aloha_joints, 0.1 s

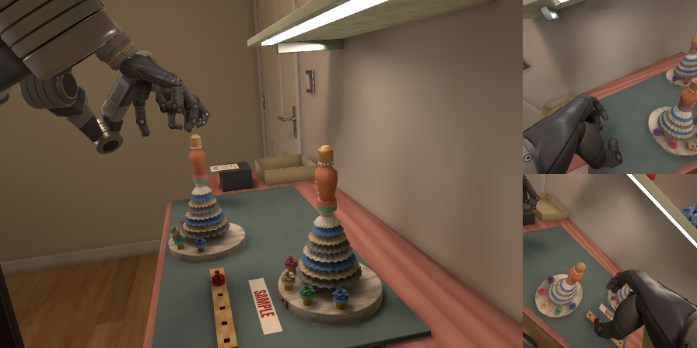R joints 38 104 -63 127 80 -96 79, 370 -78 1155, 1 0 -100, 99 17 1, 64, tips 15 7 125, 24 87 125, 7 86 126, -9 40 66, -22 39 59. L joints 75 59 -55 125 71 -93 39, 408 234 1102, 0 -34 -94, -100 0 0, 22, tips 17 -21 107, 17 -72 108, 6 -44 74, -10 -40 66, -21 -39 60. Torso joints 626. Base. Camera 422 -805 1245, 16 95 -27, 98 -19 -7
[1.307, 1.022, -0.964, 2.177, 1.237, -1.626, 0.672, 0.23, 0.017, -0.021, 0.107, 0.017, -0.072, 0.108, 0.006, -0.044, 0.074, -0.010, -0.040, 0.066, -0.021, -0.039, 0.060, 0.669, 1.815, -1.105, 2.213, 1.398, -1.681, 1.375, 0.67, 0.015, 0.007, 0.125, 0.024, 0.087, 0.125, 0.007, 0.086, 0.126, -0.009, 0.040, 0.066, -0.022, 0.039, 0.059, 0.626, 0.000, 0.000, 0.000]

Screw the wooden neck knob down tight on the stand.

done
